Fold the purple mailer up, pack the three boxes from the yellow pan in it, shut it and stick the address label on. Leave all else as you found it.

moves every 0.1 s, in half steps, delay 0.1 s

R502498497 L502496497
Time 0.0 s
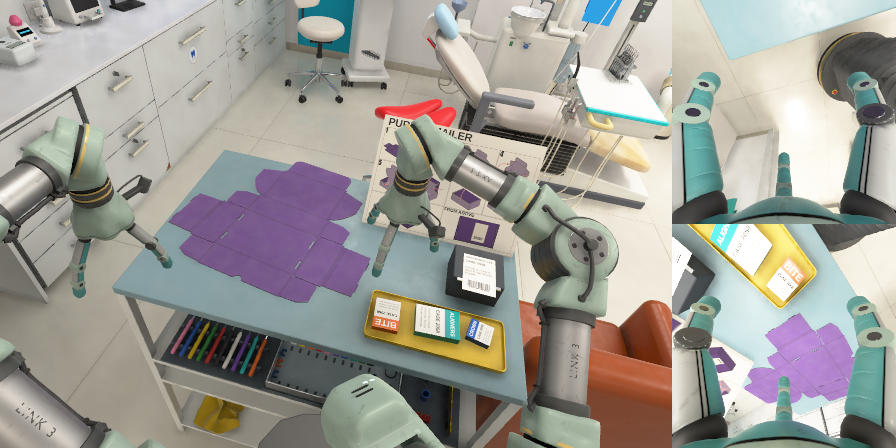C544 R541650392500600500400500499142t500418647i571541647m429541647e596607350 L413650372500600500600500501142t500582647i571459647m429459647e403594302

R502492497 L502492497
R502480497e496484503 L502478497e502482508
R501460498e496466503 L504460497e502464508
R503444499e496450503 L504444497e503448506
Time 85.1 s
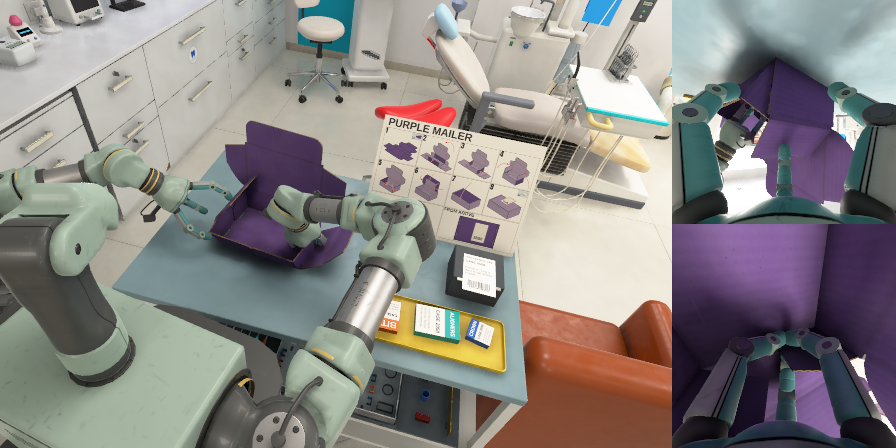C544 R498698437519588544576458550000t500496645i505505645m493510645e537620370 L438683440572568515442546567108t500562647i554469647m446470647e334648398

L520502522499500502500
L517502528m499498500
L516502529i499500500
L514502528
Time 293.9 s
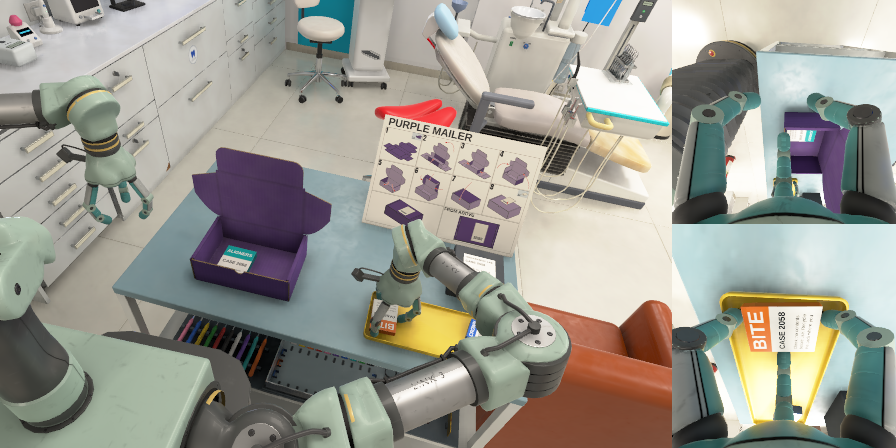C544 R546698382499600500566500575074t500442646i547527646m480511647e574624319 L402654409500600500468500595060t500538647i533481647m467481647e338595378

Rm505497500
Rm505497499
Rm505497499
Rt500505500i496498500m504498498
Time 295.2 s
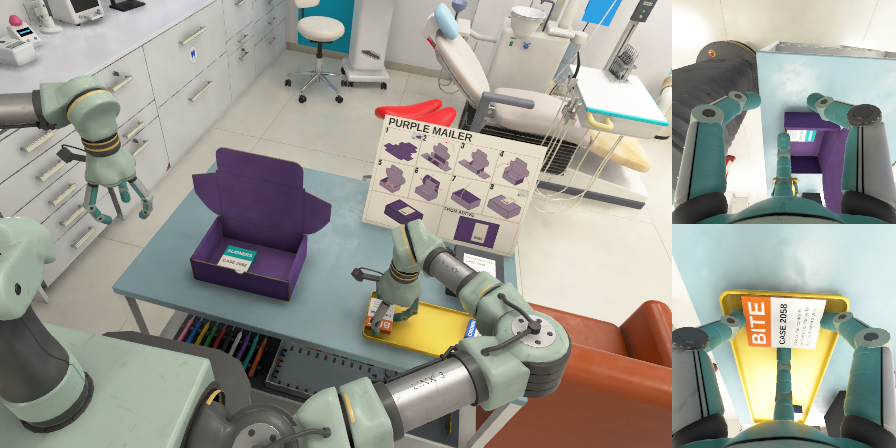C544 R546696382499600500566500575063t500447646i544526646m488507645e574623318 L402654409500600500468500595060t500538647i533481647m467481647e338595378

R485404503e488452509
R464396512
R443404521
R417428529
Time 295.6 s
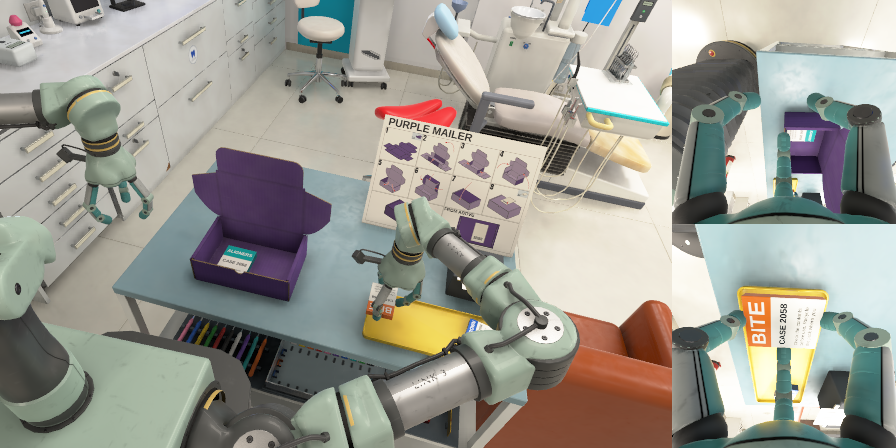C544 R543680384499600500566500575063t500447646i544526646m488507645e572614320 L402653409500600500468500595060t500538647i533481647m467481647e338595378

R403450535
R391472540
R388486541m511494494
R386494540500498500500
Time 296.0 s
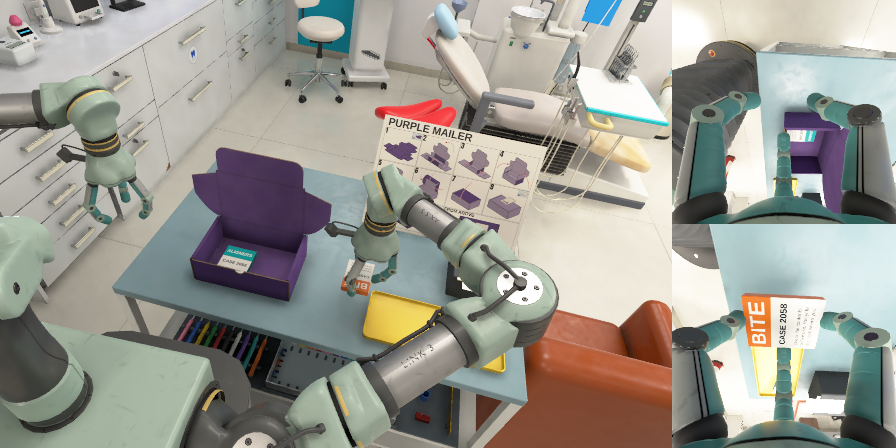C544 R525672391500600500566500575063t500447646i544526646m488507645e563608334 L402654409500600500468500595060t500538647i533481647m467481647e338595378

R388496541
R388498541
R388498541
R388498541
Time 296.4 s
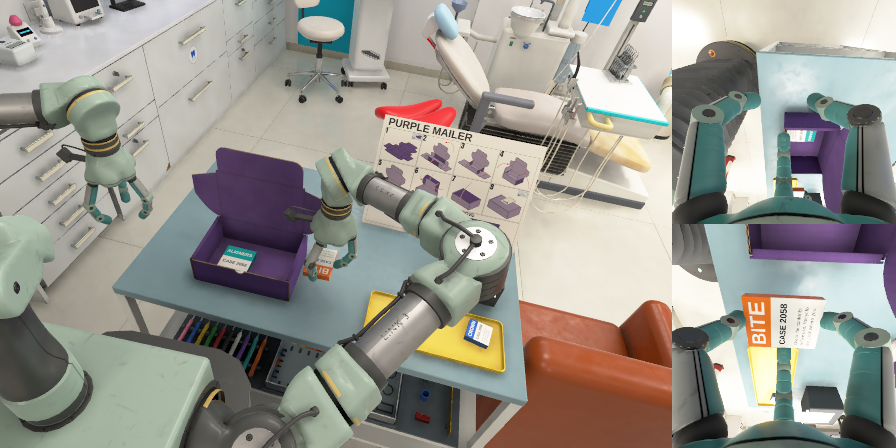C544 R505671398500600499565500576063t500447646i544526646m488507645e551606349 L402654409500600500468500595060t500538647i533481647m467481647e338595378

R388498541
R388498541
R388500541
R391502540
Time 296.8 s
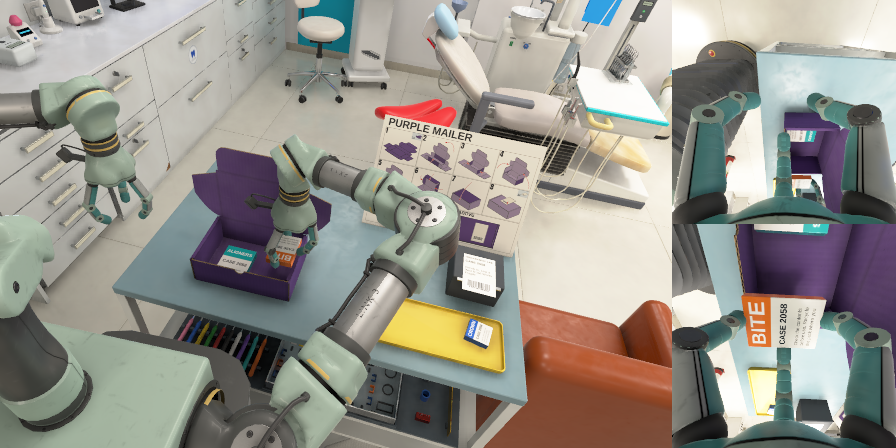C544 R484671406500600500565500576063t500447646i544526646m488507645e535606362 L401654409500600500468500595060t500538647i533481647m467481647e338595378

R391508540
R396522538m511495494
R408538533
R441534520
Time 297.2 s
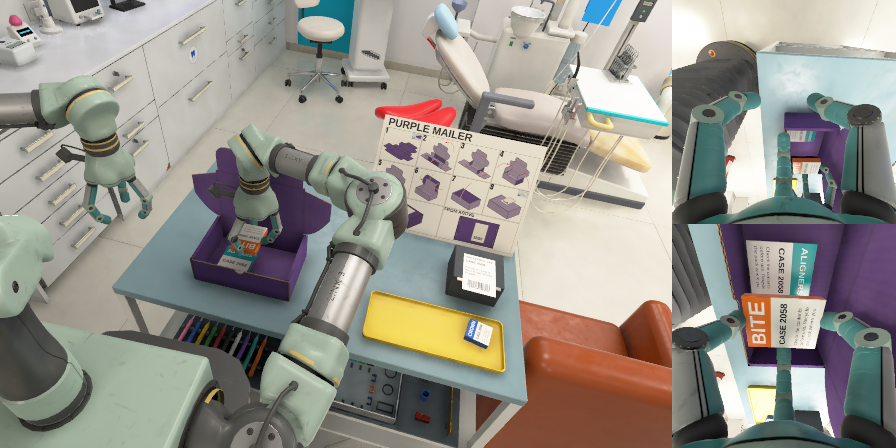C544 R464674414500600499565501576063t500447646i544526646m488507645e518609372 L401654409500600500468500595060t500538647i533481647m467481647e338595378

hold
R498500499
hold
R502496497
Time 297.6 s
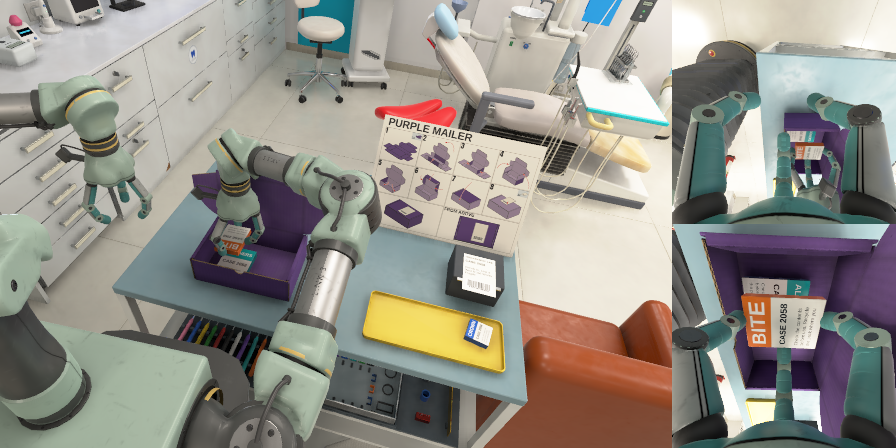C544 R459678416500600500565500576063t500447646i544526646m488507645e515611373 L401654409500600500468500595060t500538647i533481647m467481647e338595378

hold
hold
R501524498m510495495
R504548497
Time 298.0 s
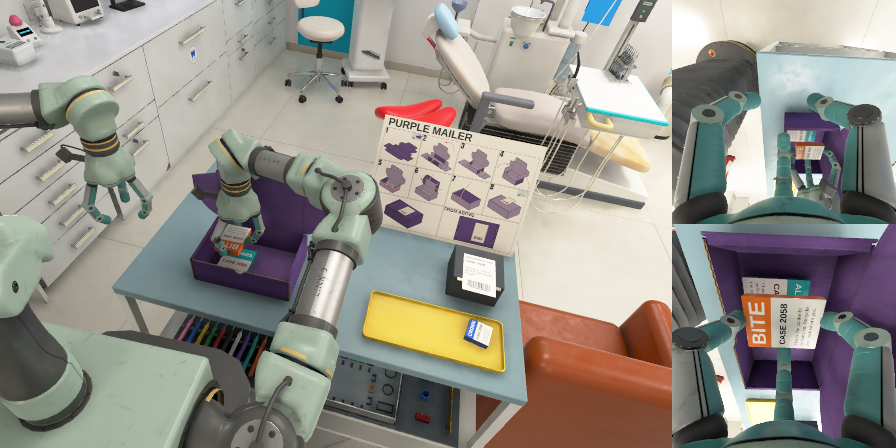C544 R459678416500600500565500576063t500447646i544526646m488507645e515611373 L401654409500600500468500595060t500538647i533481647m467481647e338595378

R505564496
R505556496
R502542497
R502526497
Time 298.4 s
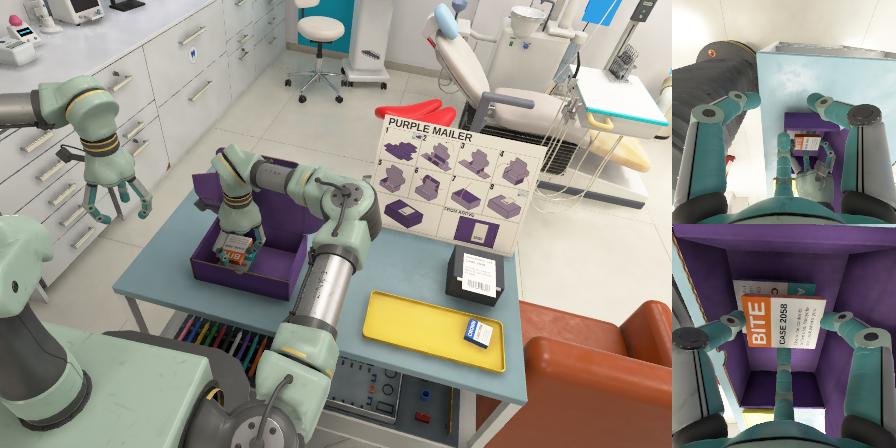C544 R459689416500600500565500576063t500447646i544526646m488507645e515618375 L401654409500600500468500595060t500538647i533481647m467481647e338595378

R501518498
R502514497
R502510497
hold
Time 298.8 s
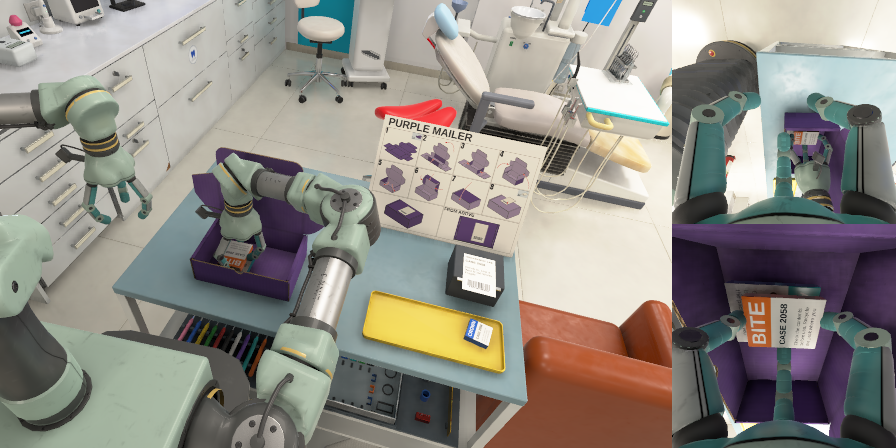C544 R459693416500600500565500576063t500447646i544526646m488507645e515620375 L401654409500600500468500595060t500538647i533481647m467481647e338595378

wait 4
R502496497
R505496496
hold
hold
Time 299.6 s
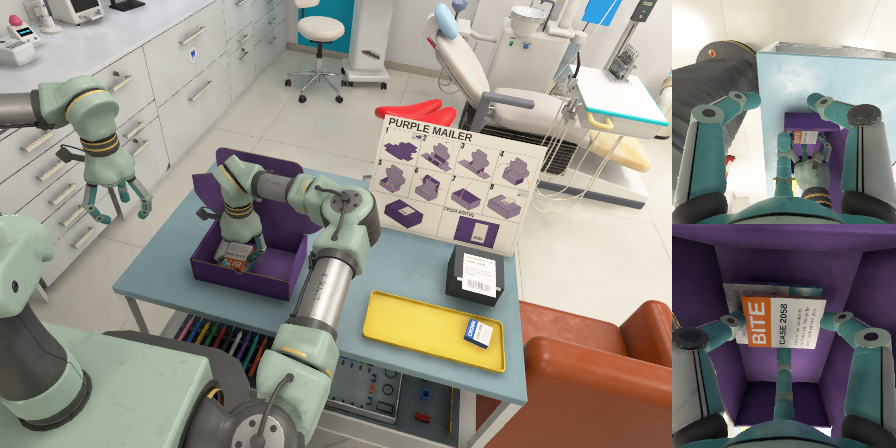C544 R459693416500600500565500576063t500447646i544526646m488507645e516620375 L401654409500600500468500595060t500538647i533481647m467481647e338595378

hold
R501498498500502500500t500508500i489493499m507497497
Rt500503500i496498500m502499499
R499498497t500499500i501500500m499500500
R499498497t500498500i502501500m498501500
